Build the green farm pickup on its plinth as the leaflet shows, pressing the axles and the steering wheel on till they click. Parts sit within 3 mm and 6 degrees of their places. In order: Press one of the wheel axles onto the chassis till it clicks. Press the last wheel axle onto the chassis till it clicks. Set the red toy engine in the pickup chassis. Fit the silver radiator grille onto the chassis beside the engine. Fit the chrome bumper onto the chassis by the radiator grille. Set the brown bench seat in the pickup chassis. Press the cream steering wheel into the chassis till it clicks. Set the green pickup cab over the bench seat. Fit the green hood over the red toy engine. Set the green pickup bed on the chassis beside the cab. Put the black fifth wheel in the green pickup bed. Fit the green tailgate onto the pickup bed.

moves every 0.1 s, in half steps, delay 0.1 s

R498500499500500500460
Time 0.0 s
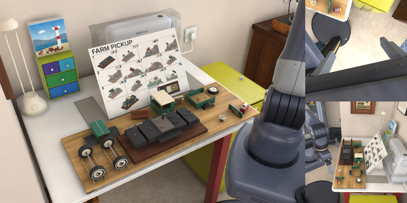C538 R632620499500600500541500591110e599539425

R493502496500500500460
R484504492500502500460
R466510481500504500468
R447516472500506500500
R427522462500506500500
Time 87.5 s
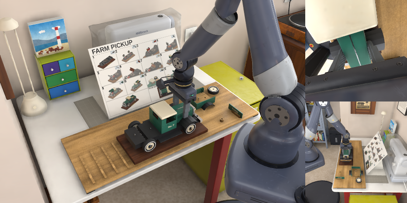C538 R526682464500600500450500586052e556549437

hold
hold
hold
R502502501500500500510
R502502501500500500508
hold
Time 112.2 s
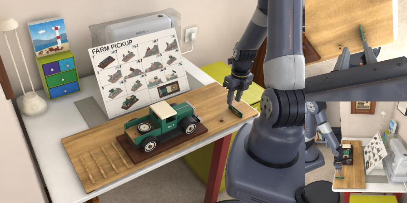C538 R582686485499600500588501548034e587551455

R513522506
R503510503501500498500
hold
R500500500
hold
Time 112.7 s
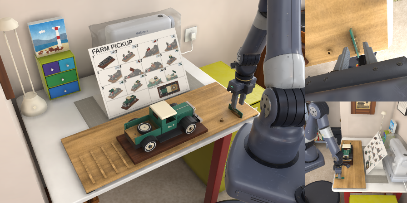C538 R588693488500600500585500552034e589554460

hold
hold
R498500499
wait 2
R497510497500504500484
R495520497500506500500
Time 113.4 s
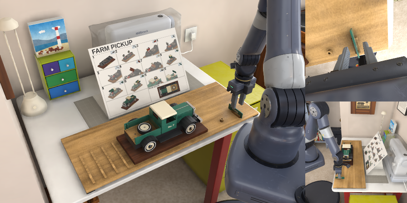C538 R588693488500600500585500552034e589555460

R497524497500504500500
R498524499
R500520500
R500514500
hold
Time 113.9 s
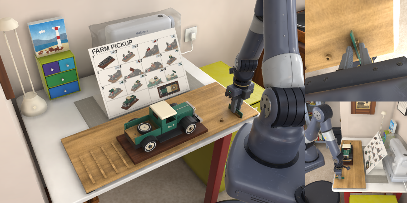C538 R587699488500600500587500550018e588559466

hold
R501500498500500500482
hold
hold
R500498500
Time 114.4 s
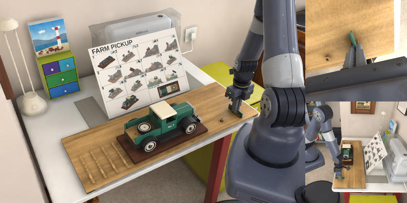C538 R587700487500600500587500550004e588560467

hold
hold
hold
R500490500
R499476498
R489460493
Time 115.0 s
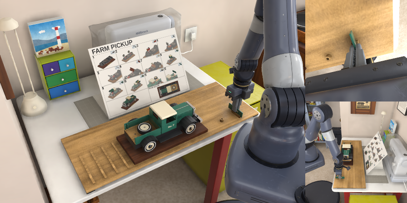C538 R587698488500600500587500550003e588559466

R478448488
R456444478
R436448469
R421454463
R414458459
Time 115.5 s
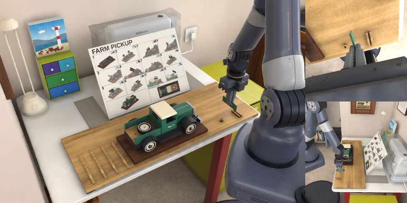C538 R576685482500600500587499550003e583549452

R408460457
R408460455
R406458455
R410460456
R410462458
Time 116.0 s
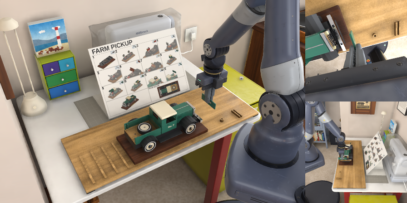C538 R551673471501600501587499550003e574543435

R406460457
R406462457
R406464457
R406470457
R404478456
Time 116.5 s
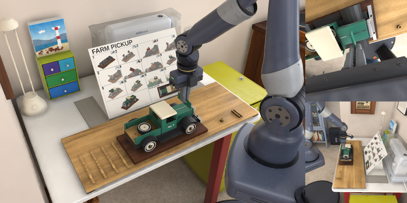C538 R528664460501600501587499550003e570541424

R405488454
R403498454
R400508455
R402516456
R408526457
